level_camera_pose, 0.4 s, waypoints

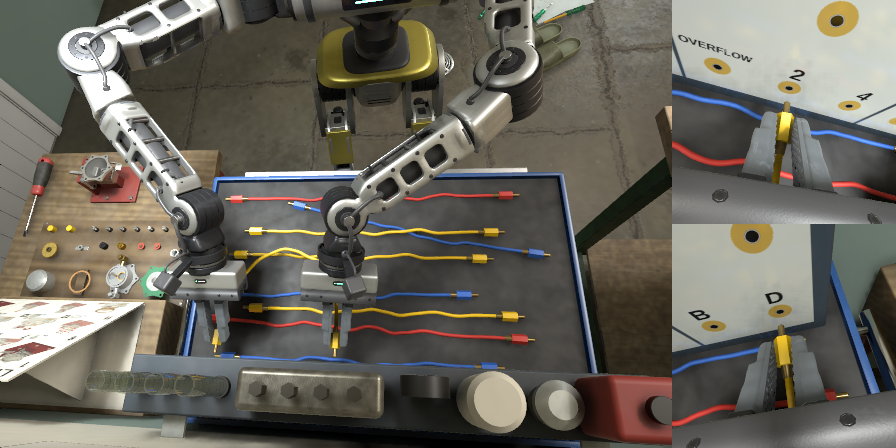R -282 683 95, -4 66 -75, -100 0 5, 15. L -84 682 86, -14 66 -74, -99 -14 6, 15. Base. Camera 748, -11 92 38, 99 12 0
R430671274496566425400500505015 L479670272486566426401486506015 B500500500

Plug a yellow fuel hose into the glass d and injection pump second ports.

R430671273495566425400500506000 L479671270488566425401486504000
